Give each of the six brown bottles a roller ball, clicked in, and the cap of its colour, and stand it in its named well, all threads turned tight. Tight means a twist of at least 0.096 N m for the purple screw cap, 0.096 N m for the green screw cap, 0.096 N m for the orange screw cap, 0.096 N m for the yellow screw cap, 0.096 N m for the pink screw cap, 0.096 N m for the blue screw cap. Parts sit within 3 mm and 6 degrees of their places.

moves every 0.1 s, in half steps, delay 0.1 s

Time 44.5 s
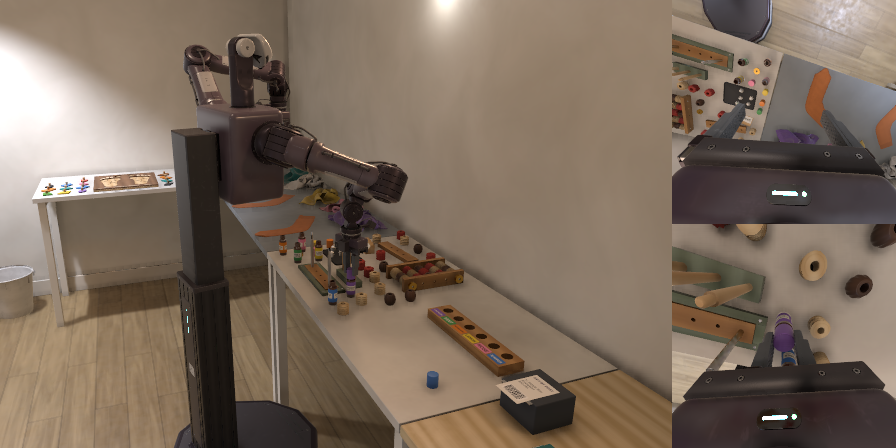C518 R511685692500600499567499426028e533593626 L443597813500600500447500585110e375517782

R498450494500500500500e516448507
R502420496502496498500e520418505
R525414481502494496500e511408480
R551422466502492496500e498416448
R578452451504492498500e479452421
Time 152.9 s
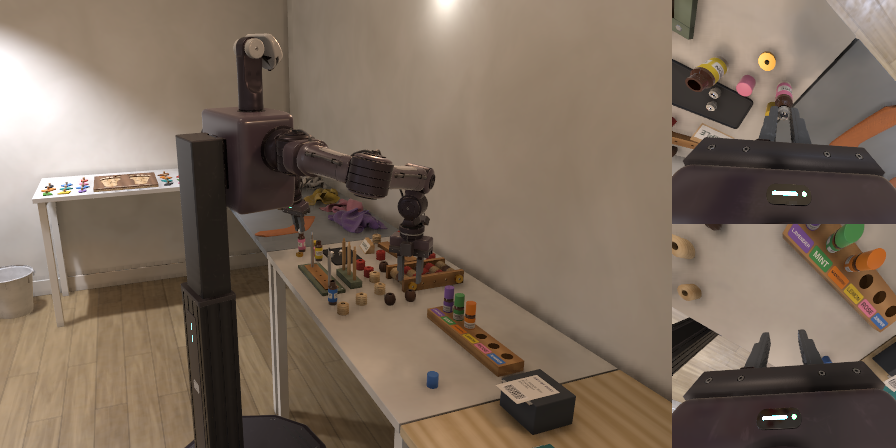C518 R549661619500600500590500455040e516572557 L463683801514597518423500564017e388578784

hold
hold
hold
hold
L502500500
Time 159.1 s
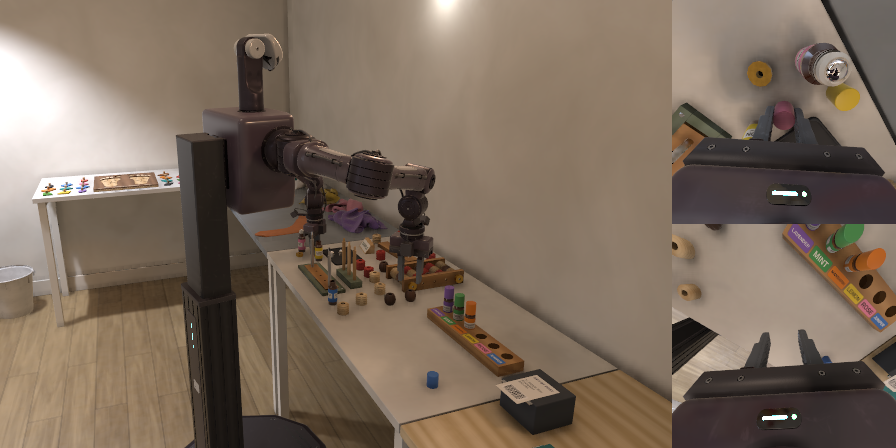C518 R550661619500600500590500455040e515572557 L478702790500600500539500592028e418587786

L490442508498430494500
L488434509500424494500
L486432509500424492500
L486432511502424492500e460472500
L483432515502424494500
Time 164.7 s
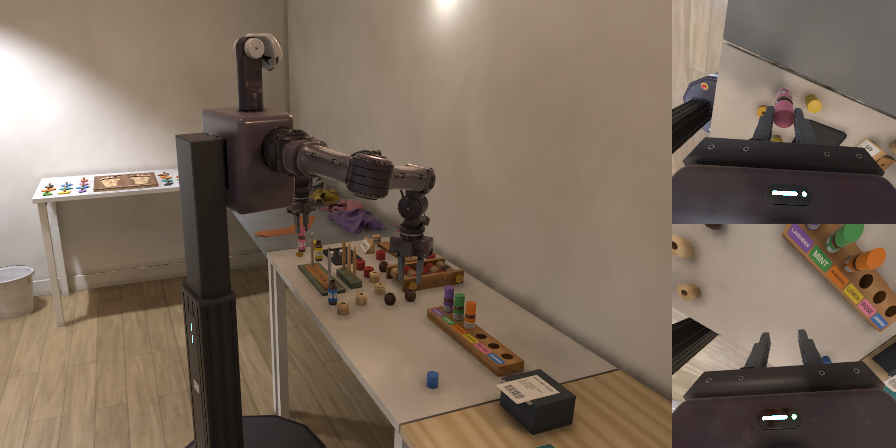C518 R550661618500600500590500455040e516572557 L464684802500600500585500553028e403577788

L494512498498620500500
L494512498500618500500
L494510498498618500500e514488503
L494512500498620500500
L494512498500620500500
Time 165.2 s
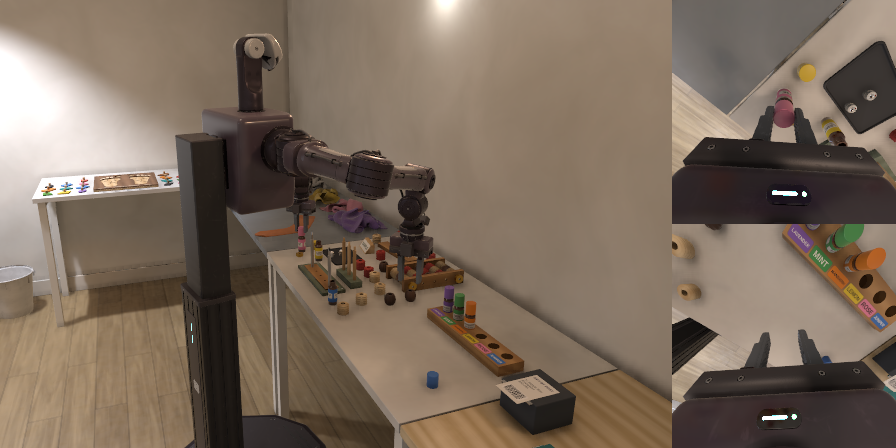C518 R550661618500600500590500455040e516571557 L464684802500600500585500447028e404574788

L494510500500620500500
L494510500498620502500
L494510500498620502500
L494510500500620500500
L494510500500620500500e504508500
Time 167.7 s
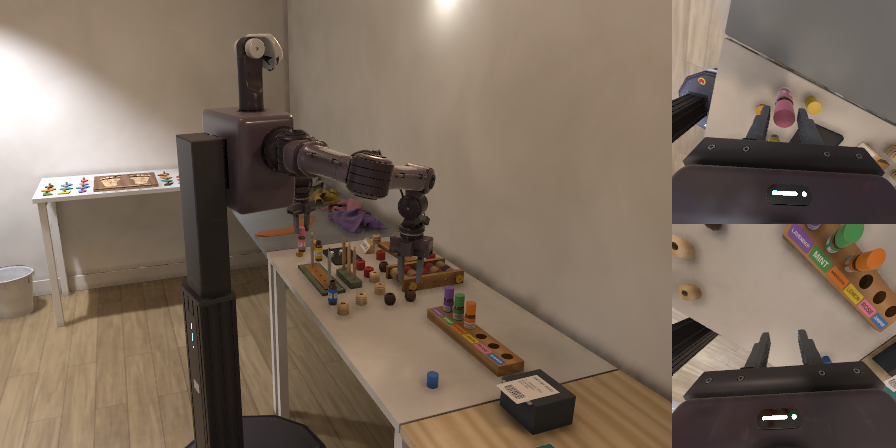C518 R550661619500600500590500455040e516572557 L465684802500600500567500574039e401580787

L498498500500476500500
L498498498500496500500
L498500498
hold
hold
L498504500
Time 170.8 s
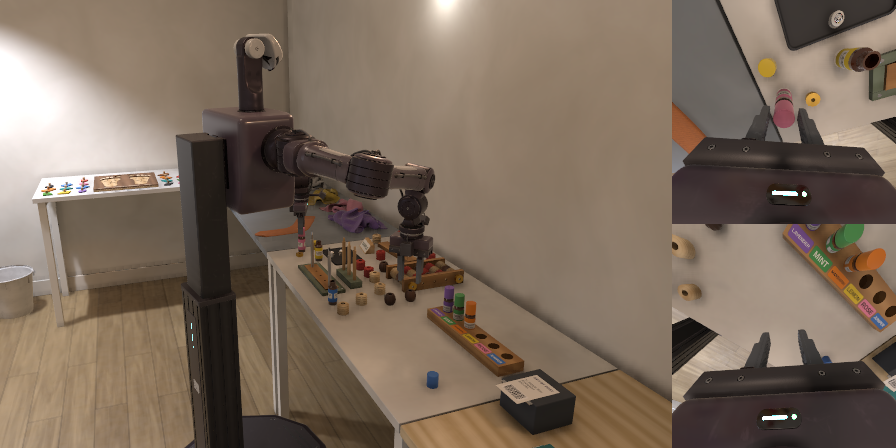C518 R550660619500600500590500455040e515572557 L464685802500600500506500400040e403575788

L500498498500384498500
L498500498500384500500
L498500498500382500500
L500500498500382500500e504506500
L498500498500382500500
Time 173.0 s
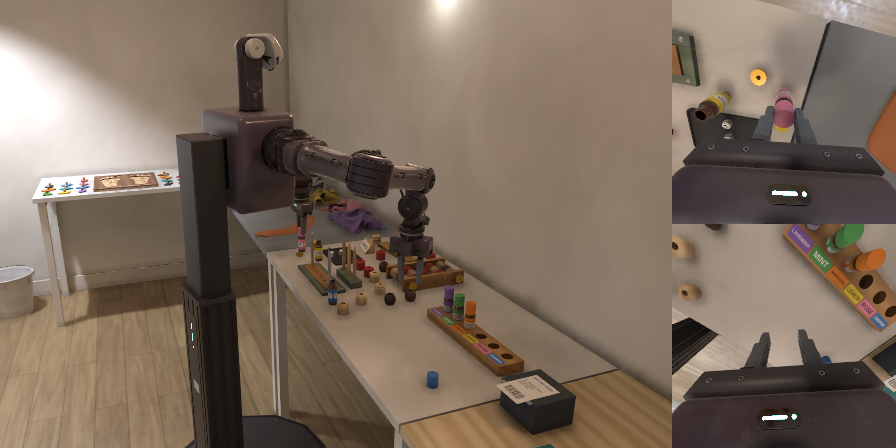C518 R550661619500600500590500455040e516572557 L465685802500600500455500589028e400582787

L496510498500550500500
L496510498500594500500
L494510498498616502500
L494512498498620502500
L494514498500620500500e510492502
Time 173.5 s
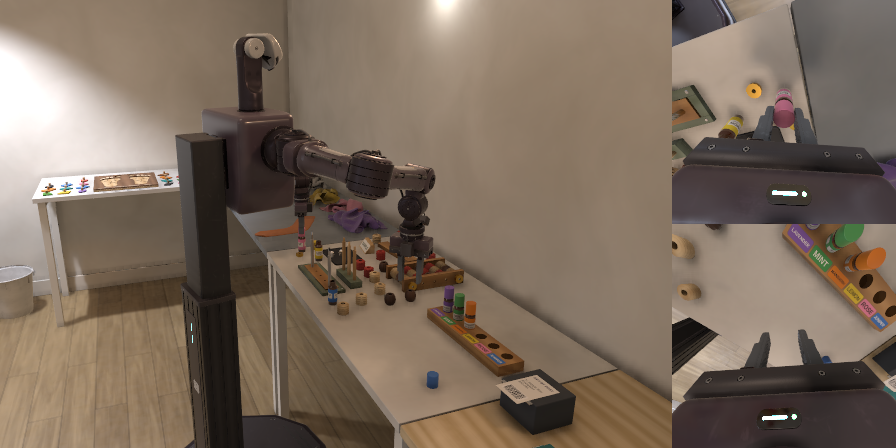C518 R550661618500600500590500455040e516572557 L465685802500600500512500599028e401581787

L492518498500618500500
L490520498498620502500
L488524499498620502500
L488528499498620502500
L486532499498620502500e514498503
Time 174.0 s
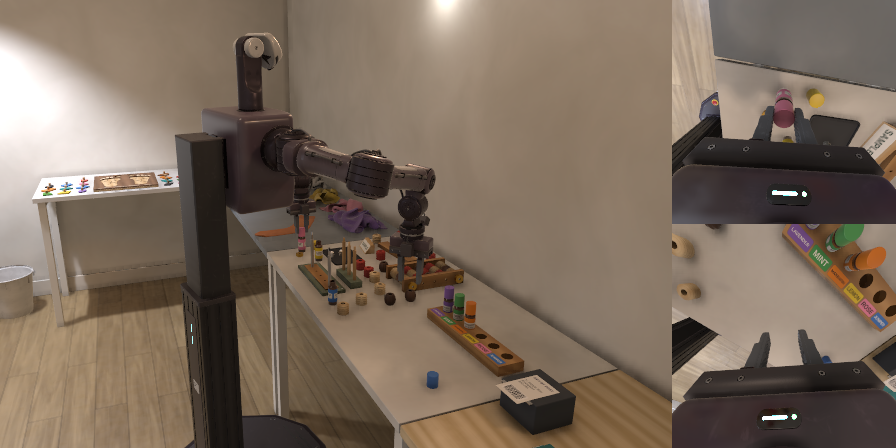C518 R550661618500600500590500455040e516571557 L465685802500600500595500532028e402579787

L486534499498620502500e516496503
L486536499498618502500e518500503
L486538499498618502500
L486538499498620502500
L486536499498620504500
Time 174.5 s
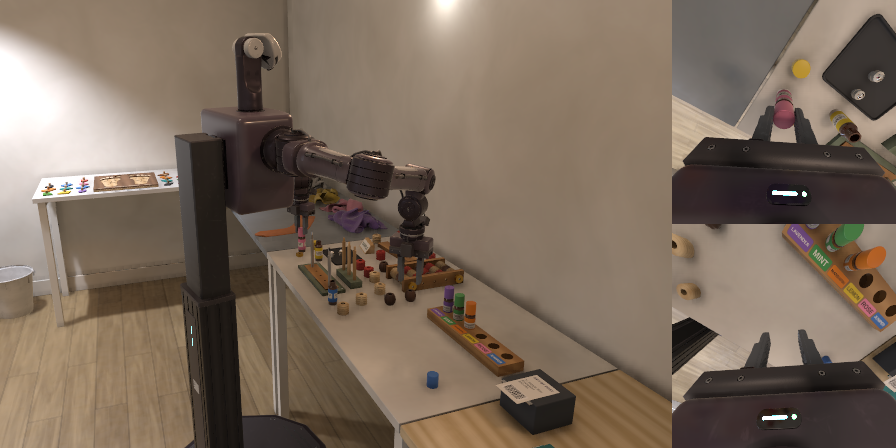C518 R550661618500600500590500455040e516571557 L464686802500600500571500429028e404576788

L486538499498620504500
L486538501498620504500e524498503
L486538501498620504500e526498503
L486540501498620504500e518506501
L486540499498612502500e512512501
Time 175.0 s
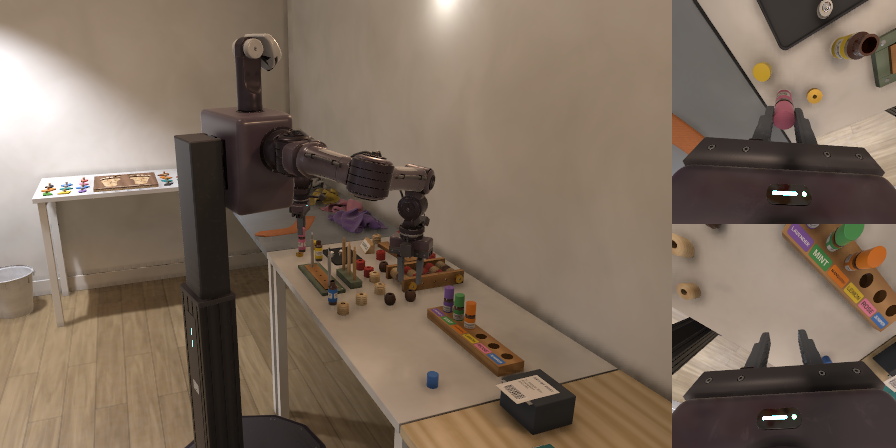C518 R549661618500600500590500455040e516572557 L464686802500600500467500406028e406574788

L484540497498572502500e510512500
L484538497500528502500e508510500
Le510510500
hold
L484534497
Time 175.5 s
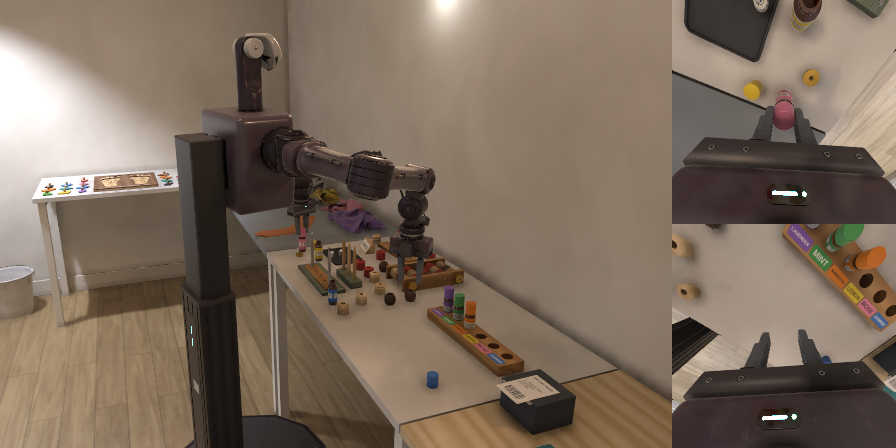C518 R550661618500600500590500455040e516571558 L465686802500600500424500436028e407573788

L484512497
L484486497498498504500
L490450498498482504500
L506414494500464500500
L527398485502442500500
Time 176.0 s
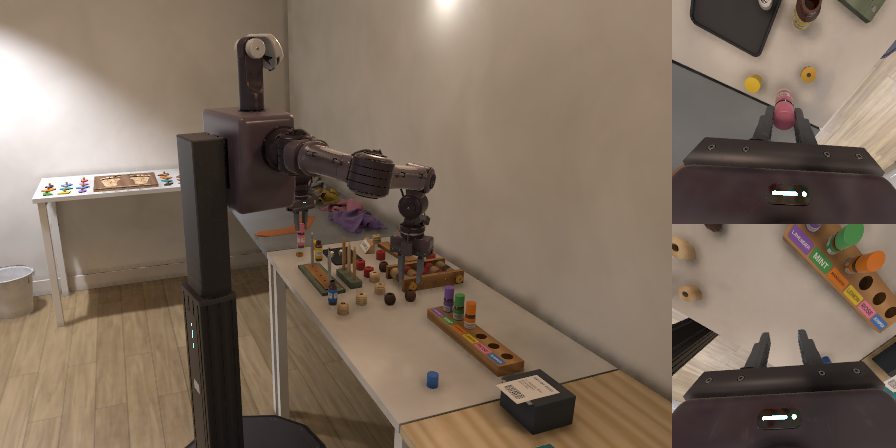C518 R550660619500600500590500455040e516572557 L464680803499600499430499429028e403572788

L549396480502424500500
L567408479500416500500
L575424479500416500500e556470504
L567450481500426500500e562464501
L551472484500440500500
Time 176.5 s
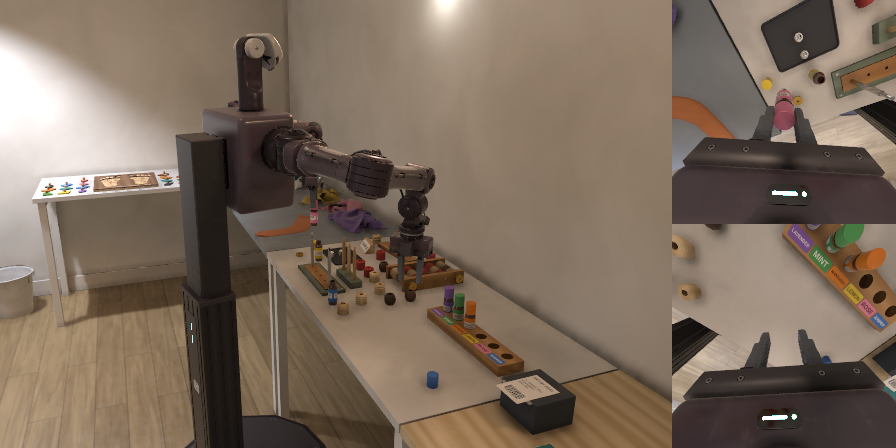C518 R550661619500600500590500455040e516572557 L480655797500600500494500400028e408565788

L524488489500464498500
hold
L496500500
hold
hold
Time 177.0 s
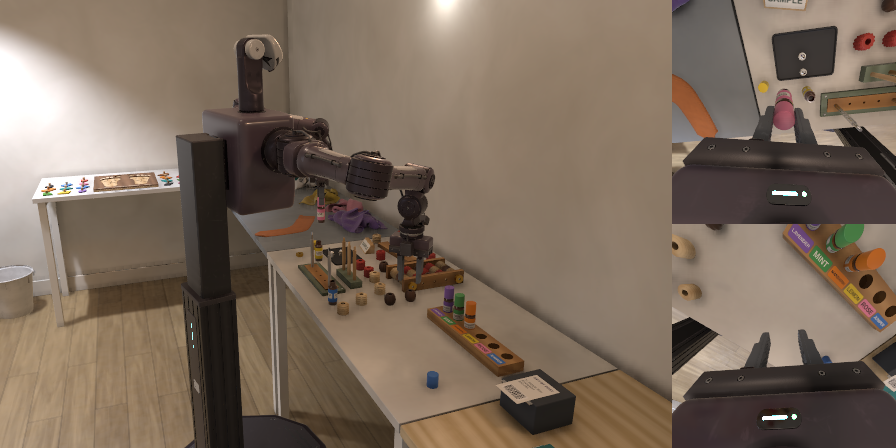C518 R549660619500600500590500455040e515572557 L484653795500600500516500401028e414563788

hold
hold
L498502500
hold
hold
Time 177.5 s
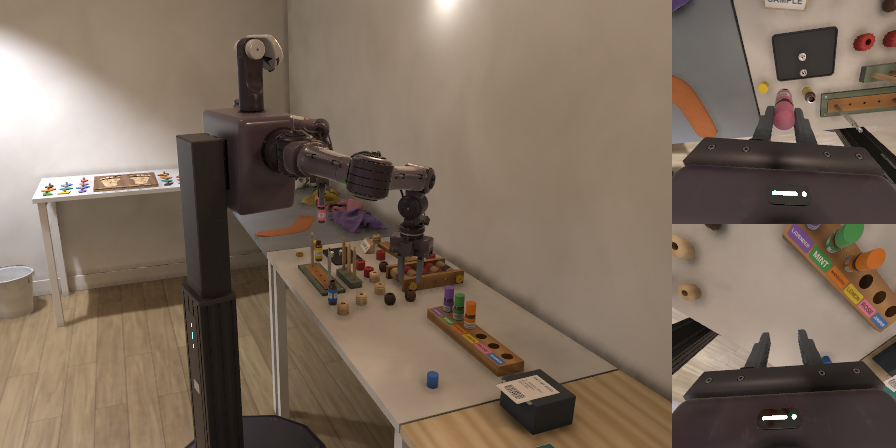C518 R550661619500600500590500455040e515572557 L485653795500600500516500401028e414563788

hold
B500499498
L498498498 B501496491
B502492481
B503487471
B504483463
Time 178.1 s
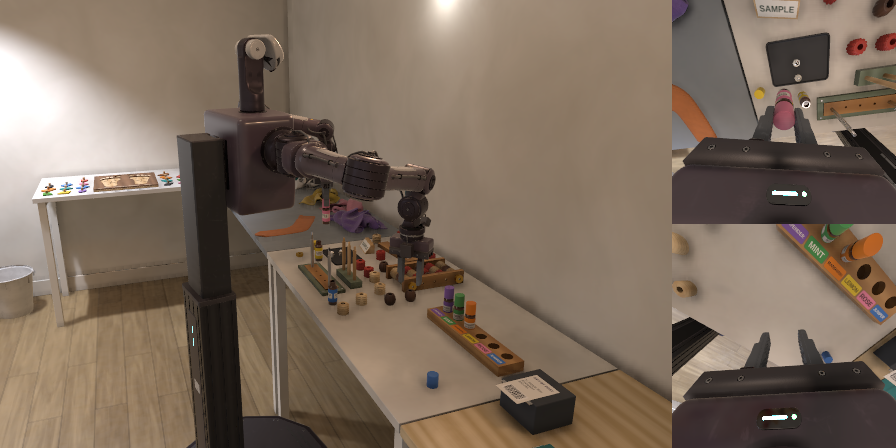C518 R549660613500600500588500452040e514572553 L491654792501600499512499401028e419563787

L502496494502500502500 B505479454
B506476446
B506473440
B507471434
B507468428
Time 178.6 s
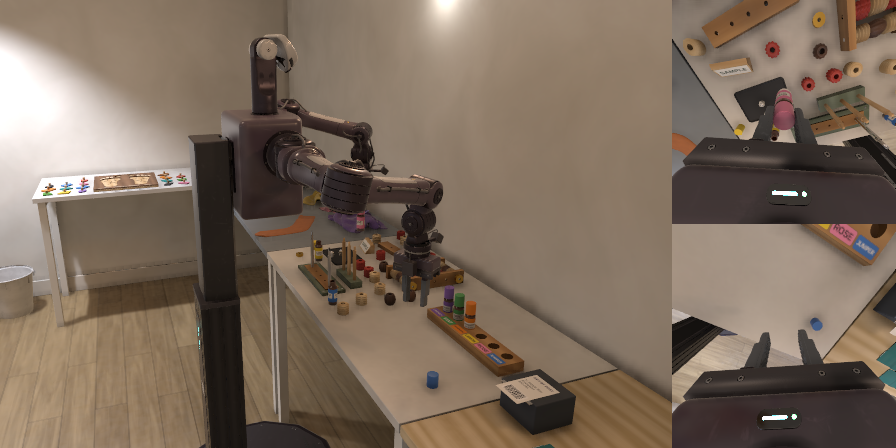C518 R548661579500600500576500436040e502572530 L527654766500600500492500400028e452563777

B507466425
B507465423
B507465421
B507465421
B507465422
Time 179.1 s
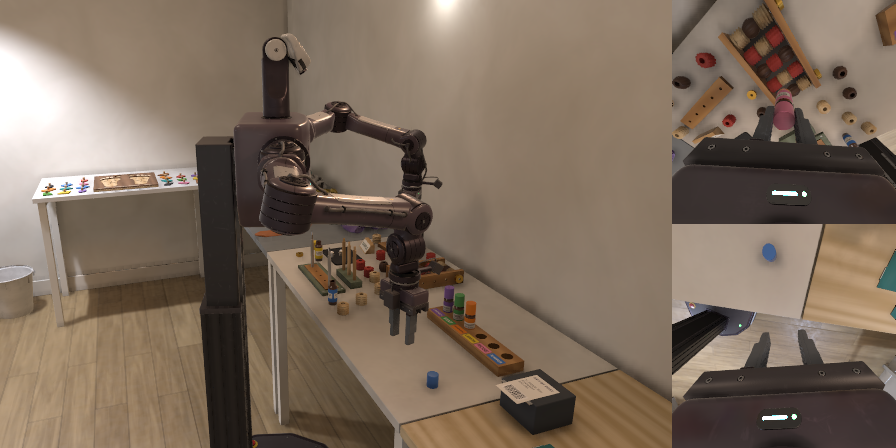C518 R532661532500600500554500416040e474572499 L567653717500600500463500407028e498563750

B507466425
B507468428
B506470432
B506473439
B506476446
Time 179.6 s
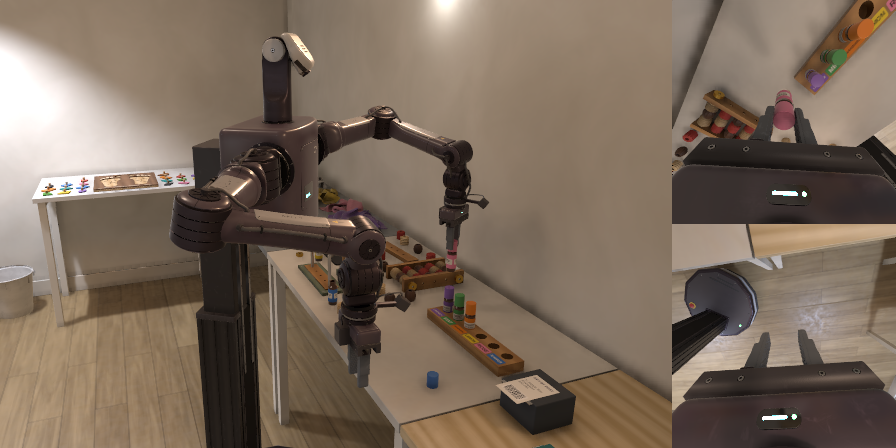C518 R505661494500600500529500404040e440572478 L590653662500600501439500421028e534563712

B505479453
L500500504498500500500 B504483461
L498500504 B503487470
B502491480
B501495489
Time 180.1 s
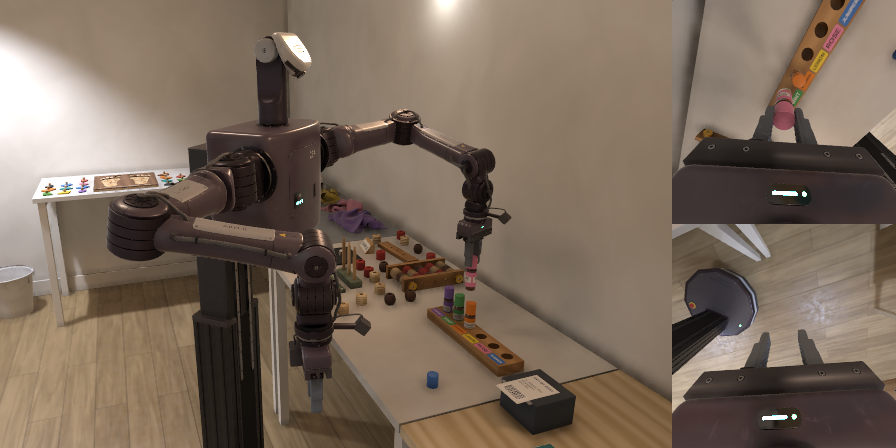C518 R486661476500600500514500401040e417572470 L595653630500600500428500431028e549563685

hold
hold
hold
hold
hold
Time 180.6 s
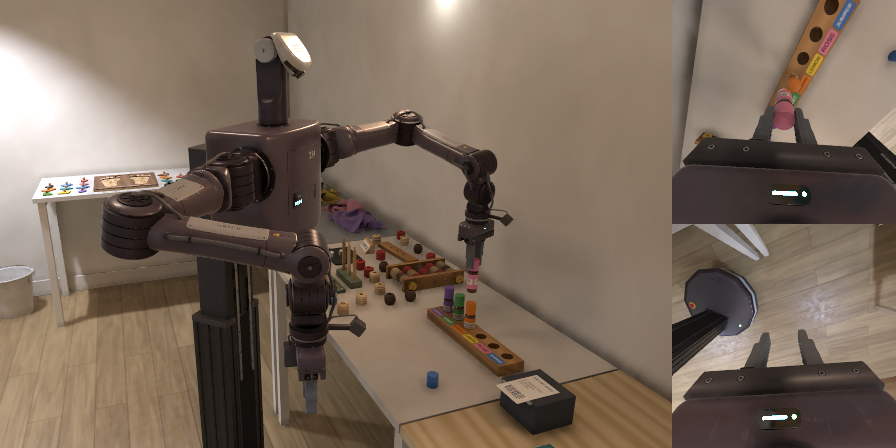C518 R485660476500600500513500401040e415572470 L596654628500600500427500432028e550563682

hold
hold
hold
hold
L507488478500484502500e515482471
L516478451502464502500e531476439
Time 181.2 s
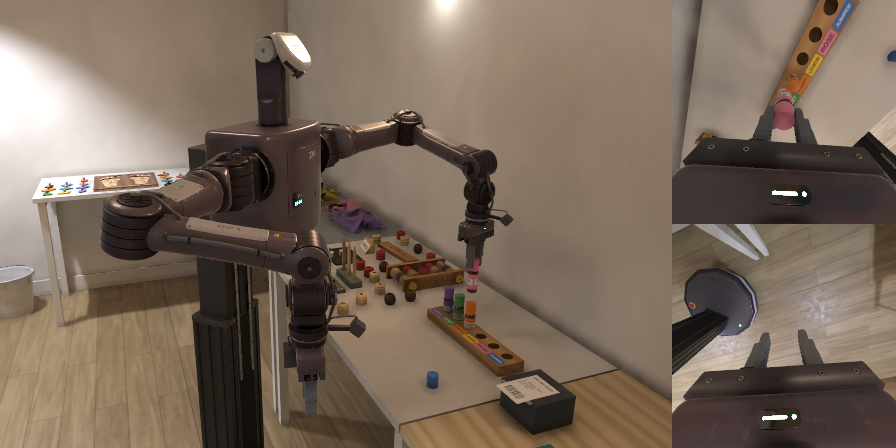C518 R485661476500600500513500401040e415572470 L596653628500600500427500432028e550563682

L525486421504444504500e542480408
L532508405506430506500e545498388
L532542409504424508500e541528382
L523572425502422508500
L516582445500422508500
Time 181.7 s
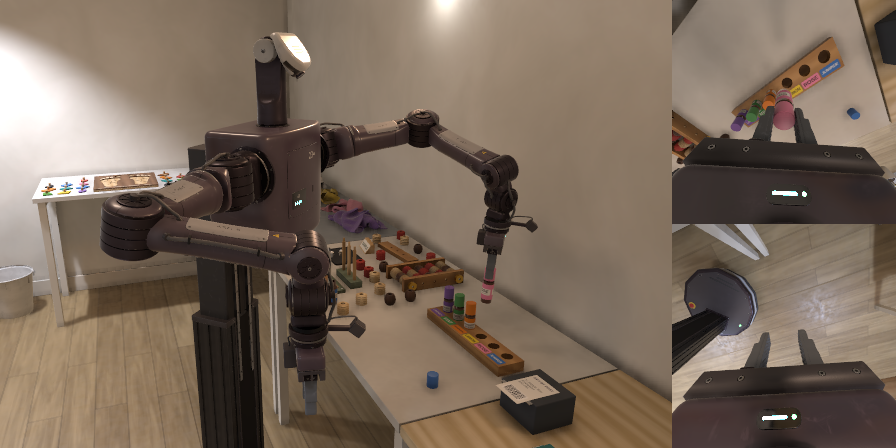C518 R485661475500600500513500401040e415572470 L603655607494600502473500404028e560561658

L512576460498424506500
L507560474498432506500
L503540482498444506500
L500520490498468502500
L500506500500490500500
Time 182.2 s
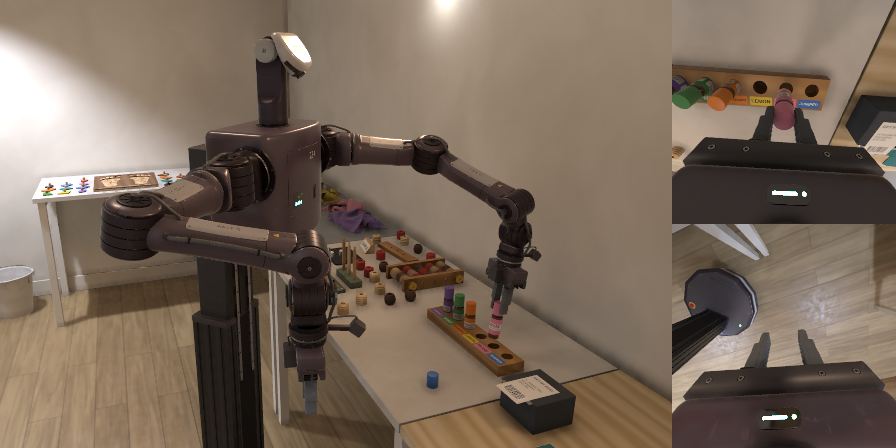C518 R485661476500600500513500401040e414572470 L606673595487599495538500407028e562576643

L498498504
hold
L498498504
L498510504
L496524506
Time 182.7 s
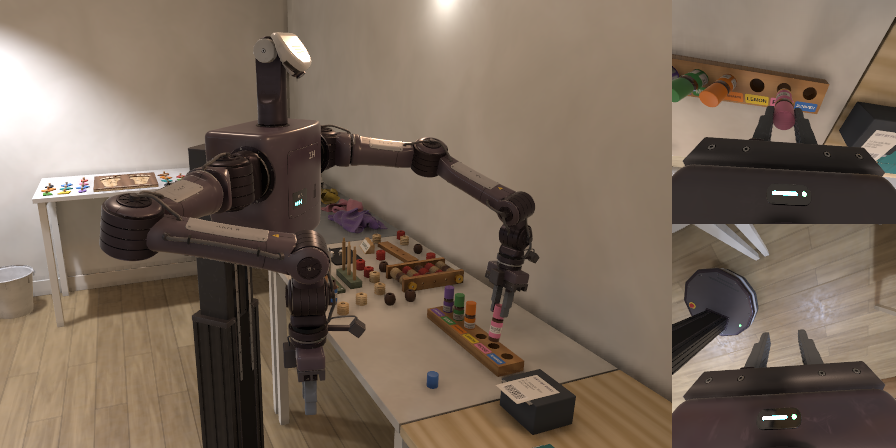C518 R485661475500600500513500401040e414572470 L606674595487599494542500409028e562577643

L496522506
L500512504
L502504504
L502502504
L500504504500500496500
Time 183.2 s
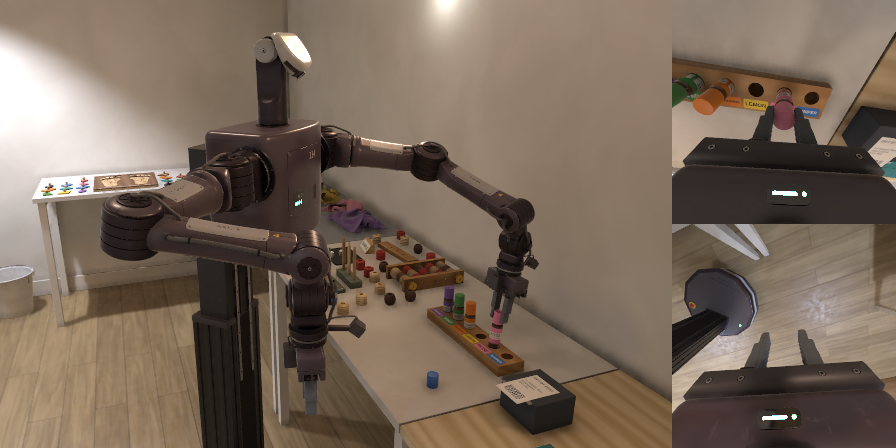C518 R485661475500600500513500401040e414572470 L607679596487599494542500409028e561580642

L496508502502500492500
hold
hold
L498498504
hold
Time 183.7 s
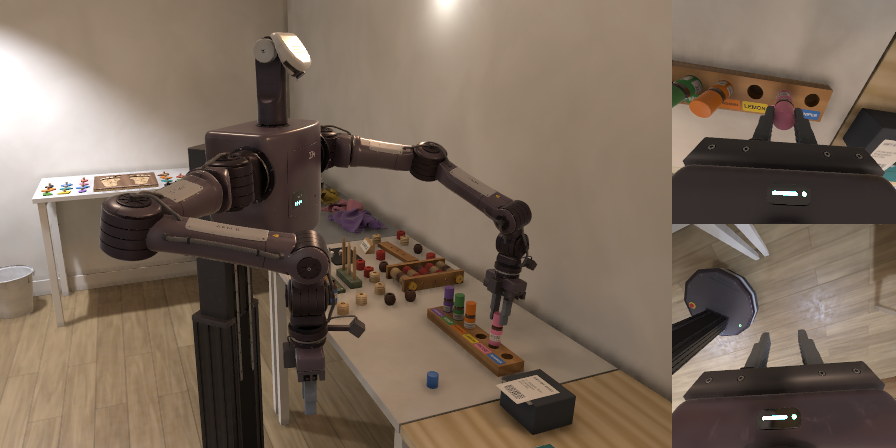C518 R485661475500600500513500401040e414572470 L606680595490599495542500409028e561580643

hold
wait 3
L498496506
hold
hold
L492504502506500492500
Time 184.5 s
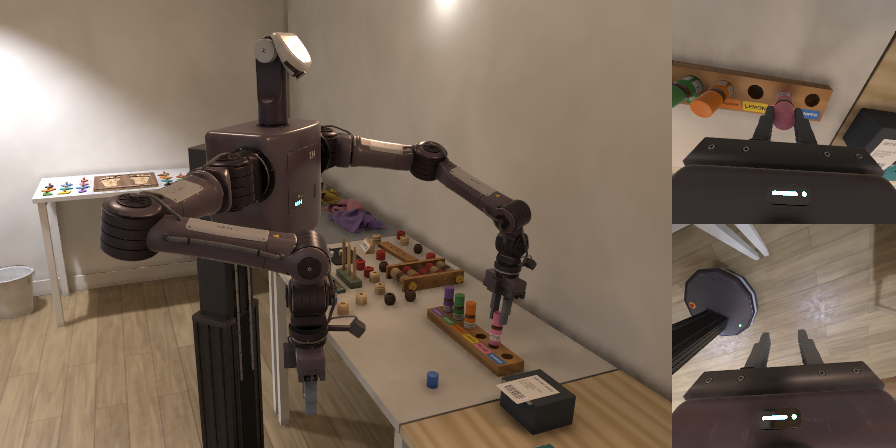C518 R485661475500600500513500401040e414572470 L606680596490599495542499409028e561580644

L486512499509500484500
L486516499507500486500
L490516502504500492500
L492518504
L494522506502508500500
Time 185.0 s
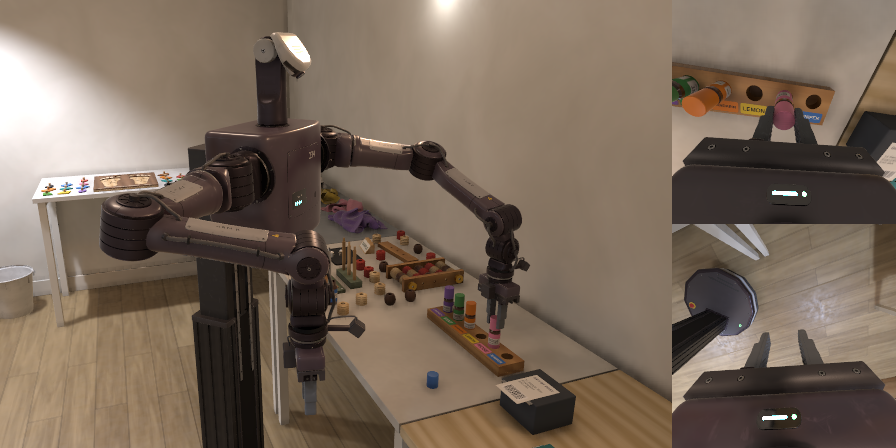C518 R485661475500600500513500401040e414572470 L604683595500600499542499409028e561581647

L492520506504548502500
L490524506504594502500
L490526508502616502500e505484472
L490526510502620504500
L490524510502622504500
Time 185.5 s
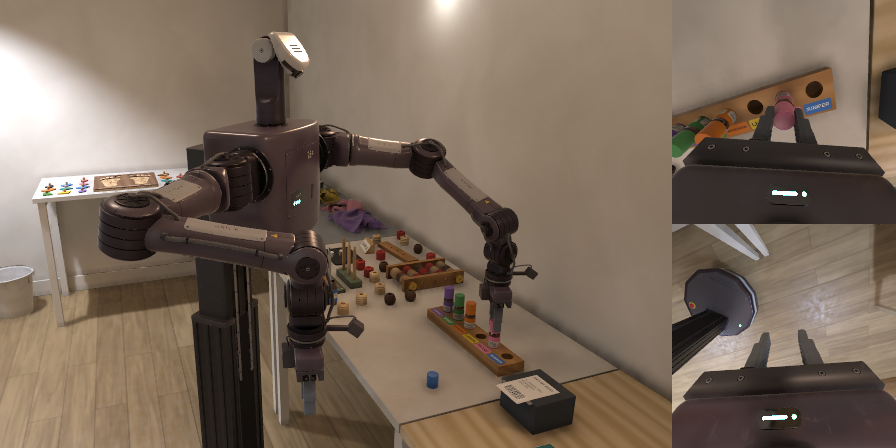C518 R485661475500600500513500401040e415572470 L604684594502600500486500401028e562577644

L490524510504614504500e501502480
L494518510502572504500e498512492
L496510510500526504513e500512498
L496510508500506502500e498508498
L496510508e500510494
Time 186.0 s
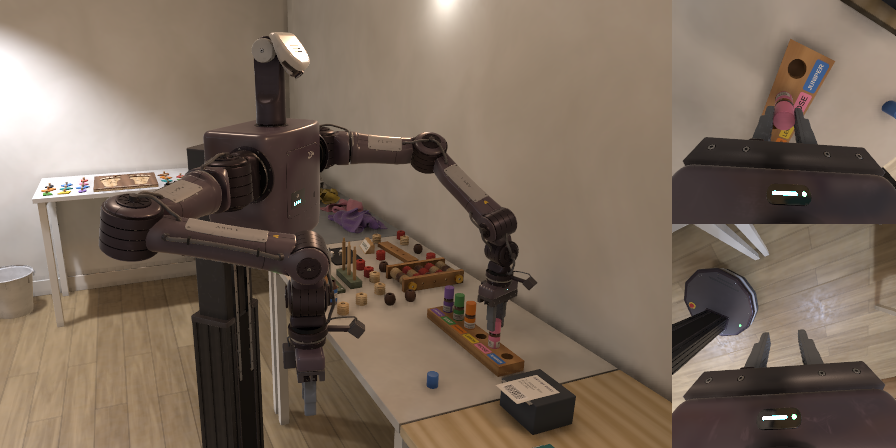C518 R485661475500600500513500401040e415572469 L604684595500600499422500438028e562574642

hold
L498502502
hold
hold
hold
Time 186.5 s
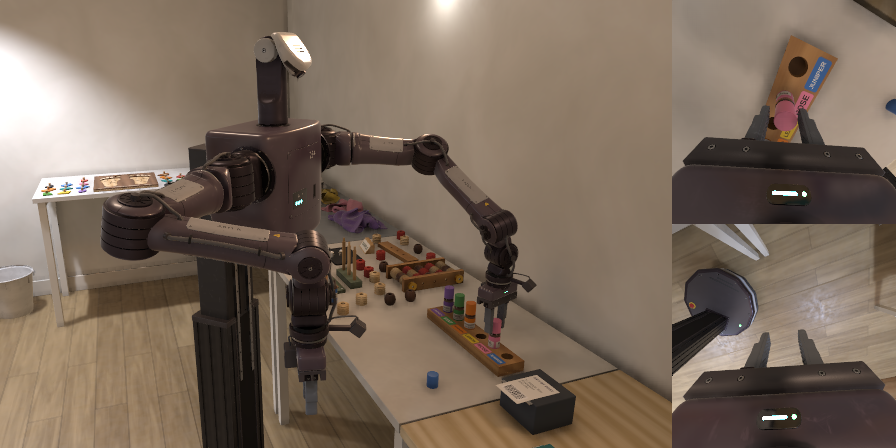C518 R485661475500600500513500401040e415572470 L604686595500600500421500439041e562575643

hold
hold
hold
hold
L498474502500500500490
L498444504
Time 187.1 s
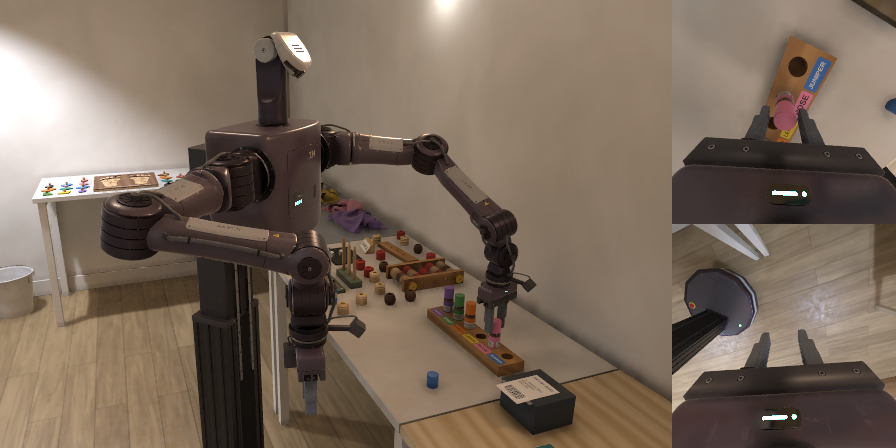C518 R485661475500600500513500401040e415572470 L604686595500600500421500439041e562575643

L500416506
L501408520
L506444554
L510494587
L512526587
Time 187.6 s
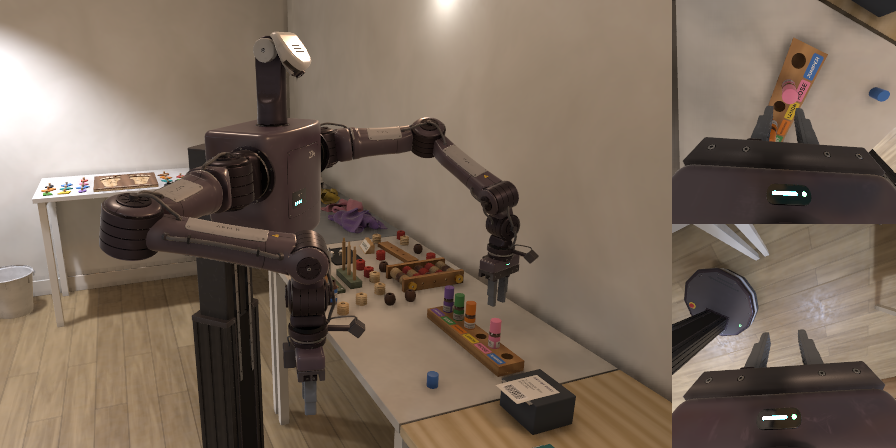C518 R485661475500600500513500401040e414572470 L605667600501600500421500439031e561565652

L511532565e497524530
L505522534e499520514
L499506512e500510500
hold
hold
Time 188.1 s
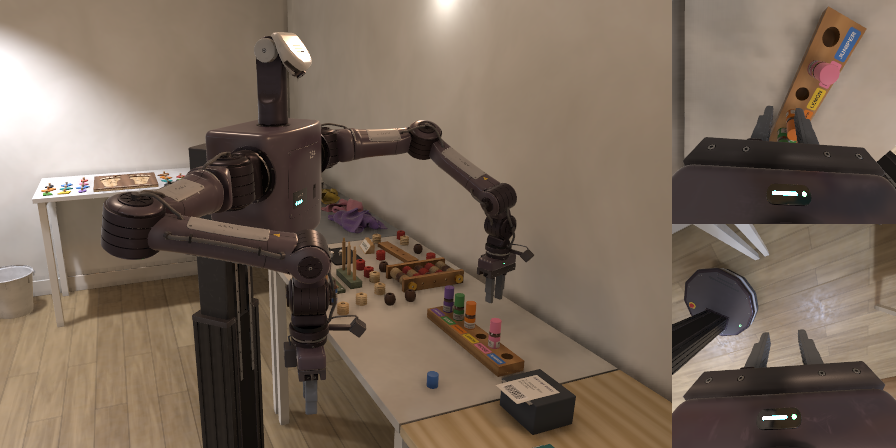C518 R485661476500600500513500401040e415572470 L608673614500600500421500439031e560568660

hold
hold
hold
L498502502
hold
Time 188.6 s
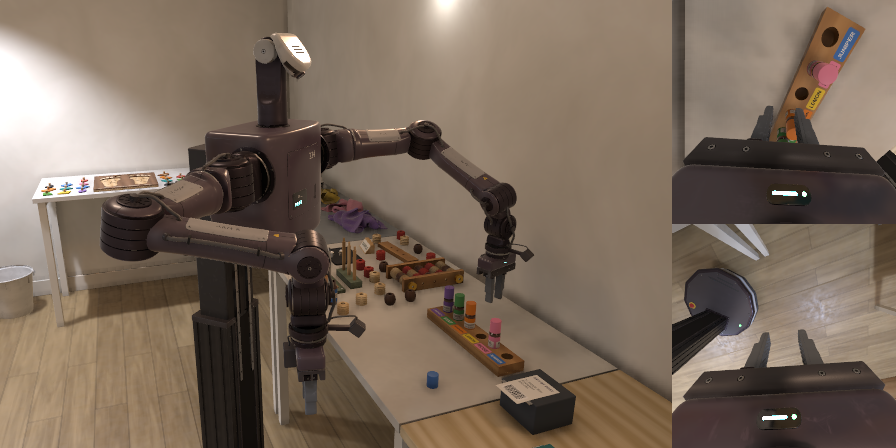C518 R485661476500600500513500401040e414573470 L608673614500600500421500439031e560568660

hold
hold
B499501503
B497504510
B493508522
B490513533
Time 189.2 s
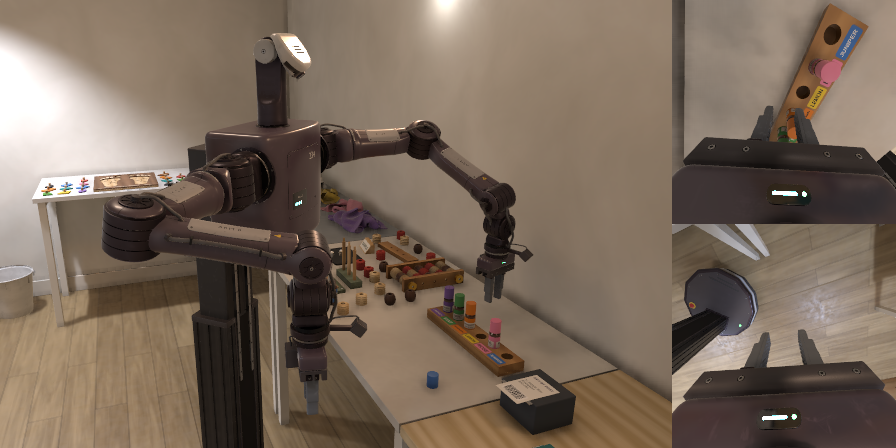C518 R486661476500600500514500401040e416573470 L607673616500600500422500438031e559568662

B486517544
B483520553
B481523561
B479525567
L498498500 B477526572
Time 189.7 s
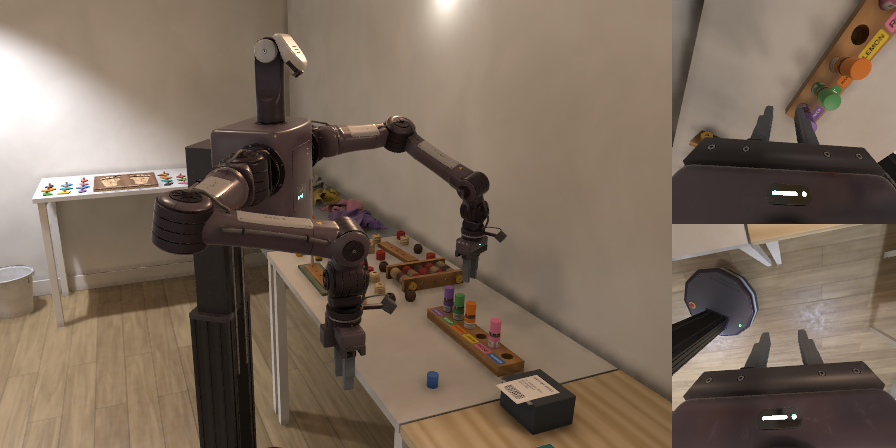C518 R503661498500600500532500405040e435573478 L598673657500600500434500425031e542568693

B475527575
B475528577
B476527576
B476526574
B477525570
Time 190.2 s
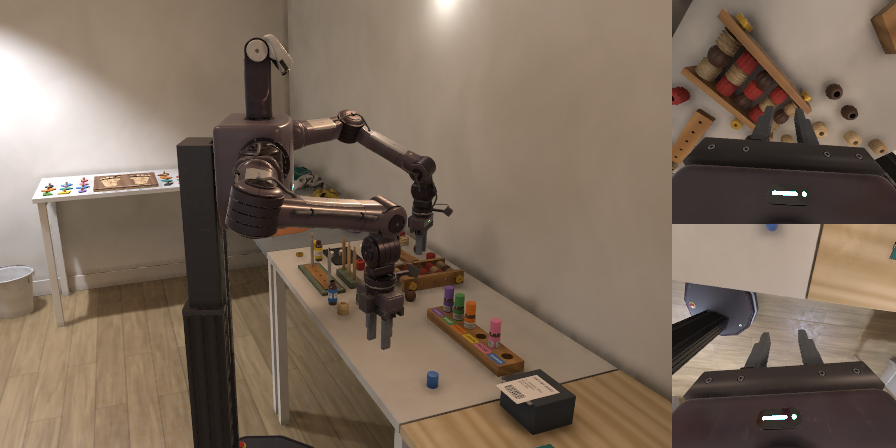C518 R522660536500600500557500418040e462573498 L567673716500600500458500409031e504568734

B480524564
B483521557
B485518549
B488515539
B491511528
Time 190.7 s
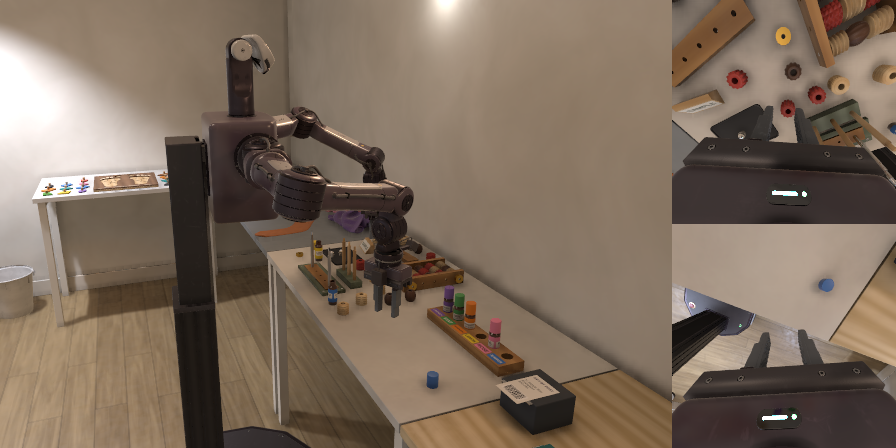C518 R529660571500600500575500434040e480573520 L531673756500600500481500402031e465568759

B495506517
hold
hold
hold
hold
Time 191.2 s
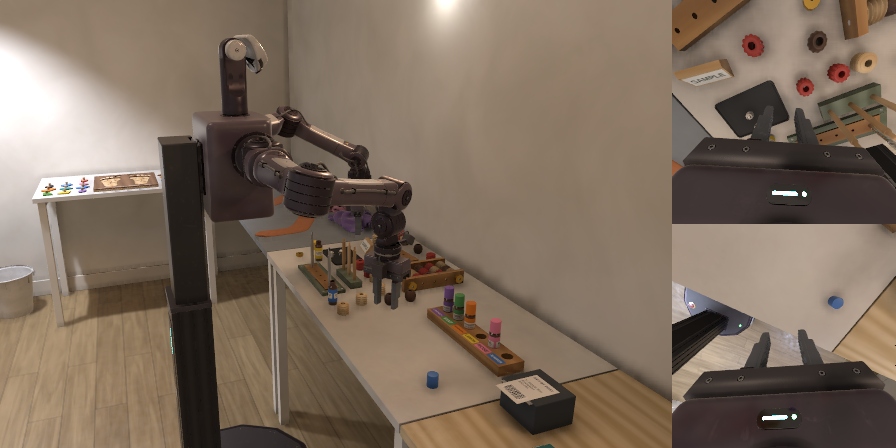C518 R530661579500600500579500438040e484573526 L521673764500600500487500401031e455568763

hold
L492500506
L481504521
L468514543
L455538562
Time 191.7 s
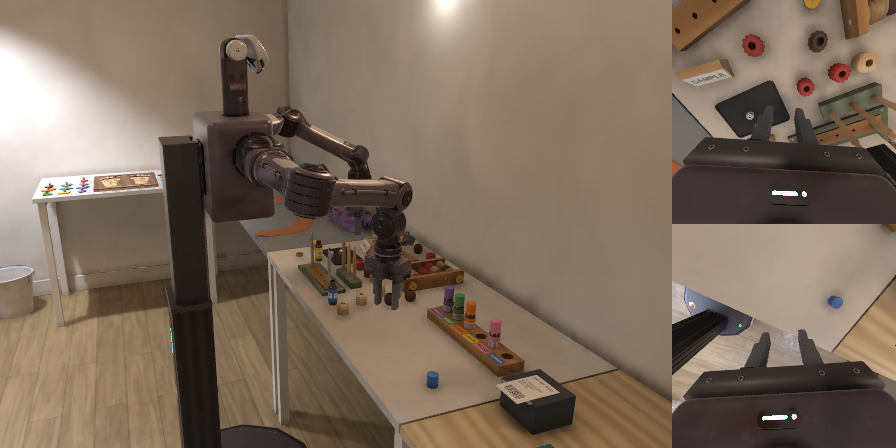C518 R530661579500600500579500438040e483573525 L519674766500600500486500401031e453568764

L447562574e474542511
L447568572
L453560562
L466544543
L477530529
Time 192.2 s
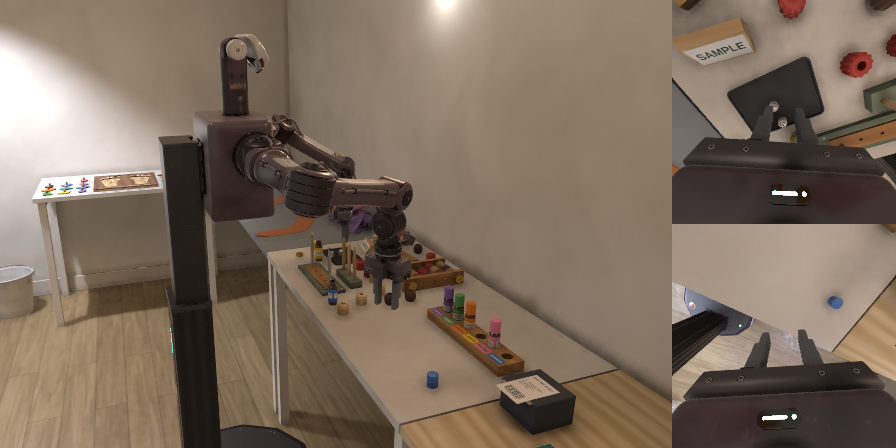C518 R530661579500600500579500438040e483572525 L507689784500600500486499401031e447577767

L487514513
L496504502
hold
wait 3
L500496498
L500496496
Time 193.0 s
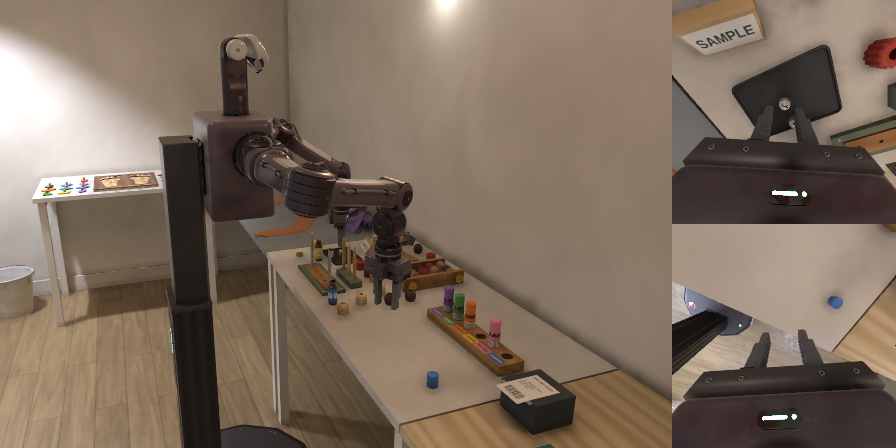C518 R530661579500600500579500438040e483572525 L504693788500600500486500401031e447579767

hold
hold
hold
L496520500
L496540500
